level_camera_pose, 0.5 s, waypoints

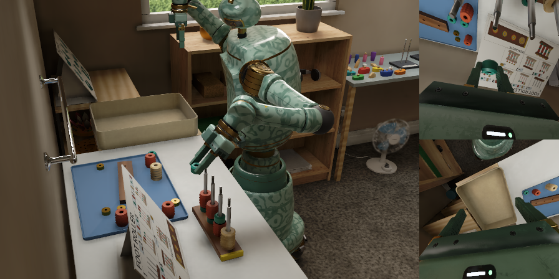R -118 522 1849, -1 100 0, 16 0 -99, 110. L -32 688 1121, -63 74 -24, 36 1 -93, 32. Base. Camera 933, 0 47 88, 100 -1 0
R470631712499600500516500401110 L492672530437574476536501407032 B500500500

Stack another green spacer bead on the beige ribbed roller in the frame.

R470630712 L515678508438575476536500407022
